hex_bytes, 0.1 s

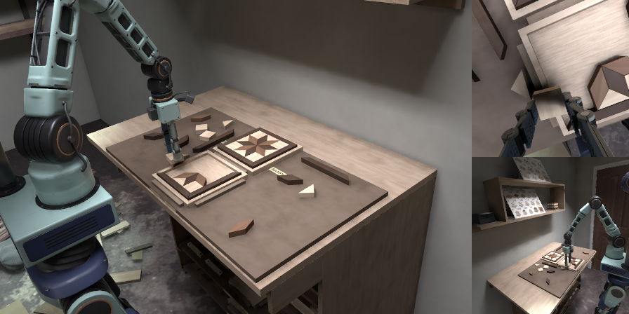R -263 651 1192, 0 100 0, 50 0 -87, 43. Base. Camera 736, -5 50 86, 100 10 0

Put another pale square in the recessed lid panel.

7A08A681280880479ABE7800800800
